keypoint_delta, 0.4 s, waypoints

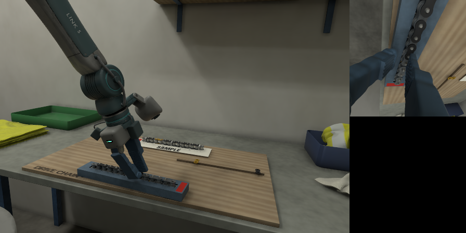R -80 281 587, 35 93 14, 32 -26 91, 20. Base. Camera 345, 1 22 98, 100 -5 0

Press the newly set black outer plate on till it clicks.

R515477510495501498491501509 B500500500
